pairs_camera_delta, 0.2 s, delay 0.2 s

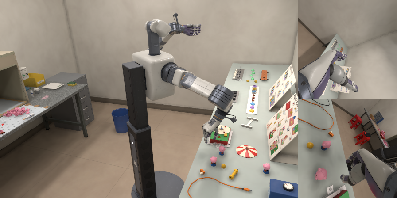R 378 251 1543, 7 86 50, -90 27 -34, 30, tips 15 16 124, 15 78 125, 6 44 74, -10 40 66, -21 39 60. L 382 -546 1903, 98 -4 -17, -17 7 -98, 96, tips 15 12 123, 21 -106 124, 4 -106 125, -13 -107 122, -28 -104 102. Base. Camera 990, -8 -91 -42

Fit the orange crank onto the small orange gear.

R: position x=-43 y=+38 z=-61 rotation rx=+16.5 ry=+25.9 rz=+14.6 grip=+1 thumb thumb_x=+0 thumb_y=+0 thumb_z=+0 index index_x=+0 index_y=+0 index_z=+0 middle middle_x=+0 middle_y=+0 middle_z=+0 ring ring_x=+0 ring_y=+0 ring_z=+0 little little_x=+0 little_y=+0 little_z=-1 | L: position x=+0 y=+0 z=+0 rotation rx=+0.0 ry=-0.1 rz=+0.0 | base forward=+0 left=+0 turn_left=+0.0
